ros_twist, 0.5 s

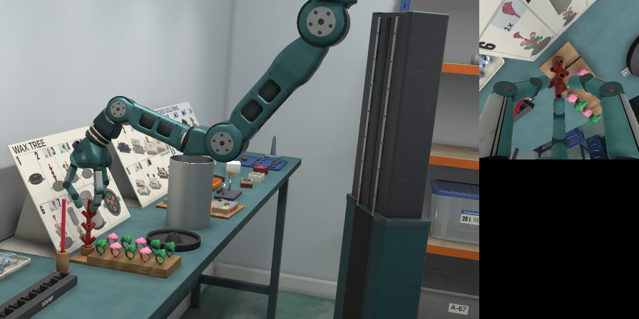R 558 -210 139, -1 0 -100, -99 14 1, 32, tips 0 -24 152, 21 12 152, -21 12 152. Base. Camera 567 1388 570, -22 -96 -19, -97 21 8

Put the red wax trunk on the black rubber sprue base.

twist: {linear: {x: -0.001, y: 0.001, z: -0.016}, angular: {x: 0.00, y: 0.00, z: 0.00}}
gripper: {position: 0.026}
thumb: {thumb_x: 0.000, thumb_y: 0.011, thumb_z: 0.000}
index: {index_x: -0.007, index_y: -0.006, index_z: 0.002}
middle: {middle_x: 0.010, middle_y: -0.005, middle_z: 0.001}
cmd_vel: {linear: {x: 0.000, y: 0.000}, angular: {z: 0.000}}
